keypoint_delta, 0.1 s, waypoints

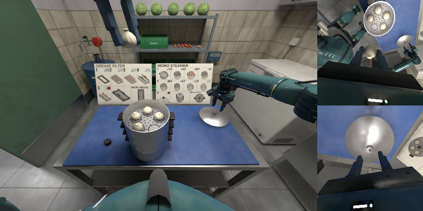R 362 424 494, 13 99 5, -47 1 88, 46. L -69 34 269, 23 96 -18, 63 0 78, 36. Base. Head 0 40. Camera 526, 0 64 77, 100 0 0

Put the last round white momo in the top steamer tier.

R501511501500500502500500502 L539563493498499487497500500 B500500500 E498500
